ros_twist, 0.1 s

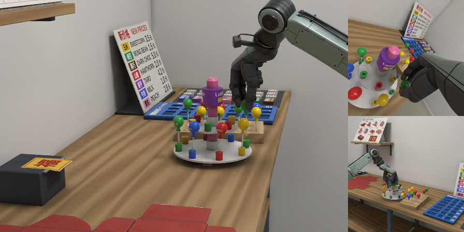R 570 -131 996, 0 0 -100, 58 -81 0, 19, tips 19 38 148, 31 75 150, 8 78 150, -13 51 67. Base. Camera 317 1330 1324, 28 -93 -24, -96 -29 -2

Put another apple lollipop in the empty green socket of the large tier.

twist: {linear: {x: 0.006, y: -0.002, z: -0.009}, angular: {x: 0.00, y: 0.00, z: 0.00}}
gripper: {position: 0.004}
thumb: {thumb_x: 0.000, thumb_y: 0.000, thumb_z: 0.000}
index: {index_x: 0.000, index_y: 0.000, index_z: 0.000}
middle: {middle_x: 0.000, middle_y: 0.000, middle_z: 0.000}
ring: {ring_x: 0.000, ring_y: 0.000, ring_z: 0.000}
cmd_vel: {linear: {x: 0.000, y: 0.000}, angular: {z: 0.00}}
